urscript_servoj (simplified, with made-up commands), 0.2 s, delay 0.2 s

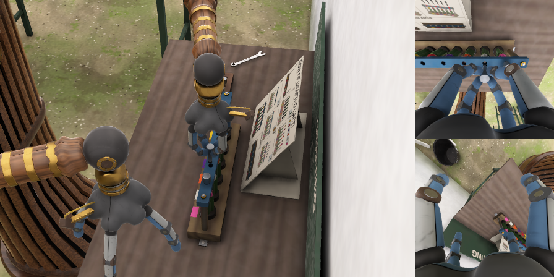R joints 86 94 -82 104 96 -97 -71, 558 -594 380, 0 0 -100, 0 100 0, 195, tips 0 -110 179, 109 0 179, 0 109 179, -109 0 179. L joints 2 90 -94 78 -89 86 31, 672 -181 259, -1 0 -100, 70 -71 -1, 18, tips 0 19 178, 19 0 179, 0 -19 179, -19 0 179. Torso joints 414. Base. Camera 858 -1196 1328, -13 69 -71, 99 17 -2
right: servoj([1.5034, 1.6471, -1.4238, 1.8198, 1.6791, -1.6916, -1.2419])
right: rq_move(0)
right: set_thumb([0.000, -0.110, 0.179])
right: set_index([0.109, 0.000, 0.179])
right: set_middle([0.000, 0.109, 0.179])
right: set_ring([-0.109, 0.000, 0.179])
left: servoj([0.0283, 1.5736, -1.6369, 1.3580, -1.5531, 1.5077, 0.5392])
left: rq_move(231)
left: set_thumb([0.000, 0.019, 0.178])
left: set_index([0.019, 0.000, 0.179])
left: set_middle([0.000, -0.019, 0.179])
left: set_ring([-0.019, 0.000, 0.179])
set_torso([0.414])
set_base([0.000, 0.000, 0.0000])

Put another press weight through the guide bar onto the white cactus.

right: servoj([1.5035, 1.6465, -1.4243, 1.8181, 1.6788, -1.6913, -1.2437])
left: servoj([0.0289, 1.5543, -1.6517, 1.3557, -1.5706, 1.4869, 0.5373])
left: rq_move(250)
left: set_thumb([0.000, 0.011, 0.174])
left: set_index([0.007, 0.001, 0.172])
left: set_middle([0.000, -0.008, 0.172])
left: set_ring([-0.007, 0.001, 0.172])
set_base([0.000, 0.000, -0.0002])
